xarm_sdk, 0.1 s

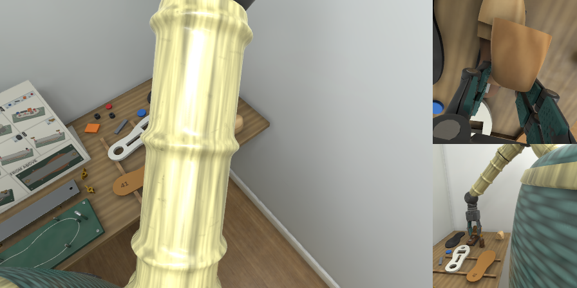R 779 -79 83, -4 1 -100, -70 -72 3, 47. Base. Camera 179 -310 755, 53 13 -84, 12 -99 -7
arm.set_servo_cartesian([778.9, -79.4, 83.3, 178.6, 2.2, -44.3])
arm.set_gripper_position(355)
base.move(0.0, 0.0, 0.0)

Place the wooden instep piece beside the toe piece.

arm.set_servo_cartesian([785.5, -56.3, 79.3, 178.7, 2.3, -44.3])
arm.set_gripper_position(240)
base.move(-0.2, 0.0, 0.0)
